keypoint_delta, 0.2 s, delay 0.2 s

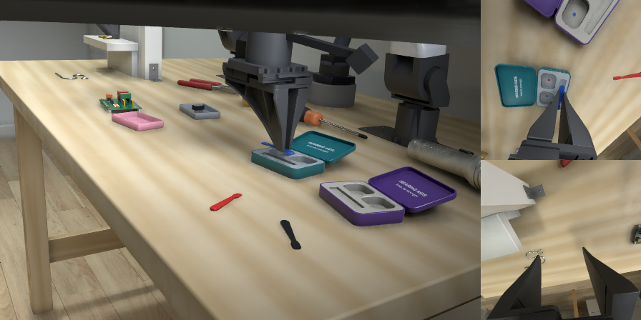R -282 84 1146, -1 100 1, 45 2 -89, 75. L 63 163 590, -2 100 2, -79 0 -61, 7. Camera 201, 2 31 95, 100 -6 0

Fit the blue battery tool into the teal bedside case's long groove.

L500504499504500503497500497
